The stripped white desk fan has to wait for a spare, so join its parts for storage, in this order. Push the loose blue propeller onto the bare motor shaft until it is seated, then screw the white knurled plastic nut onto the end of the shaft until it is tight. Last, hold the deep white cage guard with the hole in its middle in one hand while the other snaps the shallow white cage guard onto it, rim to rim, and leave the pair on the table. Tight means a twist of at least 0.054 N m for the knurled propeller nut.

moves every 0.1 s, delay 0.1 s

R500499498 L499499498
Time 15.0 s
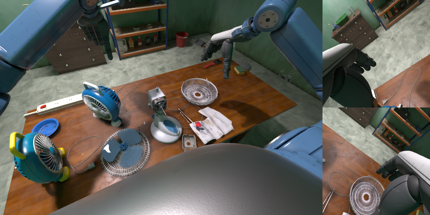C550 R564585394501600499458501591136t521485675i530648677m506649678r482650673l460647646e657579314 L432574416501600500542500409136t521515675i530351677m506351678r482350673l460353646e377557307

Li499500500m500502500
Li497500500m500528498r500515502l500503502
Li494500500m500562479r500559491l502532509
R499498498 Li493500499m502577446r502584458l508576494
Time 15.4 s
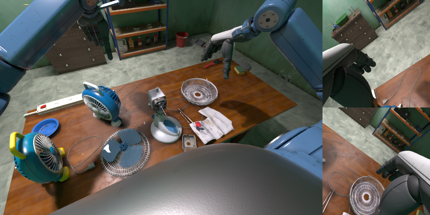C550 R564585394501600499458501591136t521485675i530648677m506649678r482650673l460647646e657580314 L432574416501600500542500409134t521516675i528352677m506368677r482360674l460355647e377557307

Lm503556439r504571424l510586454
Lm503524456r502533434l507554432
Lm501505483r501506464l501514451
Lm500502491l501500482
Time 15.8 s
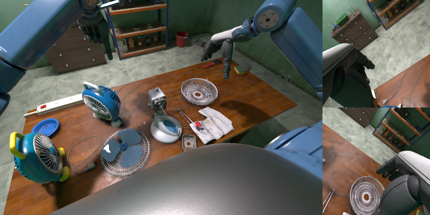C550 R564585394501600499458501591136t521485675i530648677m506649678r482650673l460647646e657579314 L432574416501600500542500409097t521516675i522357678m509438613r485443599l470447597e377557307

Lm500500494r501500497l501500497
R500497499 L500497498m500500495l501500497
R500492499e500491501 L500492498l501500497e503494502
R500485498e500484501 L500485498l501500497e503487502
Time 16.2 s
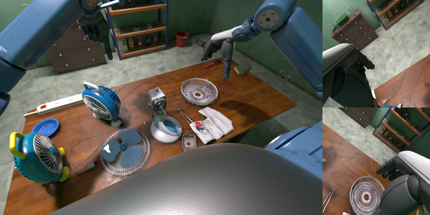C550 R564585394501600499458501591136t521485675i530648677m506649678r482650673l460647646e657579314 L432574416501600500542500409097t521516675i522357678m509438606r486443594l470445587e377557307

R499478498e501477501 L499478498l500500498e503480502
R499474497e501473502 L499474498e503477502
R499472498e501471503 L499472498l500499499e503475502
R500474499e501473502 L499474498e503477502
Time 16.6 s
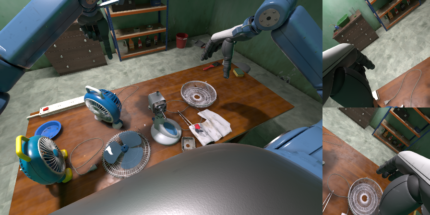C550 R564584394501600499458501591136t521485675i530648677m506649678r482650673l460647646e657580314 L432573416501600500542500409097t521516675i522357678m509438606r486443594l469445585e377557308

R500477499e501475501 L499478498e503480502
R500479499e500477500 L500479499e503481502
R499477498e500475501 L500477499e503479502
R499476498e500474501 L500476498e503477502
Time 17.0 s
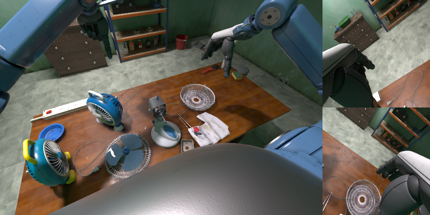C550 R564584394501600499458501591136t521485675i530648677m506649678r482650673l460647646e657579314 L432573416501600500542500409097t521516675i522357678m509438606r486443594l470444585e378557308

R499475498e500474501 L499476498e502477501
R500476498e500474501 L499477498e502477501
R500476498e501474501 L499476498e503478502
R500478498e501476501 L499478498e503480502
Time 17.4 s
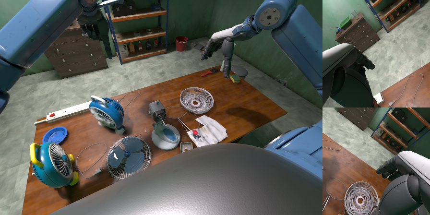C550 R564584394501600499458501591136t521485675i530648677m506649678r482650673l460647646e657579314 L432573416501600500542500409097t521516675i522357678m509438606r486443594l470444585e378557308

R499479498e500478501 L500479498e503481502
R499478498e500477501 L499479498e503480502
R499479498e500477500 L500479498e503480501
R500484498e500481499 L499484498e502483501
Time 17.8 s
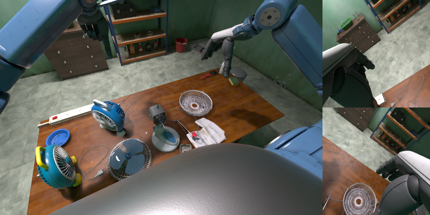C550 R564584394501600499458501591136t521485675i530648677m506649678r482650673l460647646e657579314 L432573416501600500542500409097t521516675i522357678m509438606r486443594l470444585e378557307

Re500488499
R499497498 L499497498
hold
hold
